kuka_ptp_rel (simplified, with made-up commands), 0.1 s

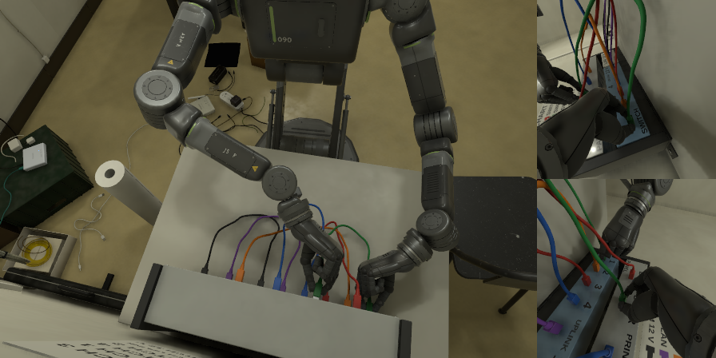R joints 93 9 -102 78 21 -31 10, 658 107 948, 88 -5 -48, 8 100 4, 0, tips 17 38 123, 16 60 126, 7 45 63, -10 43 56, -22 42 51. L joints 36 27 -15 76 83 -47 -128, 667 227 849, 92 -7 -38, 7 100 -3, 1, tips 16 -35 124, 16 -58 125, 7 -45 63, -10 -43 56, -22 -42 51. Torso joints 249. Camera 757 89 1653, -41 -15 -90, -17 98 -9

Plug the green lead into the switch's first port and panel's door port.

R: PTP_REL {A1 0.03, A2 -0.18, A3 -0.13, A4 -0.71, A5 0.31, A6 0.54, A7 -0.23}
R: GRIP(0.4)
L: PTP_REL {A1 0.56, A2 -0.30, A3 -0.07, A4 -0.95, A5 0.15, A6 -0.09, A7 -0.52}
L: GRIP(0.0)
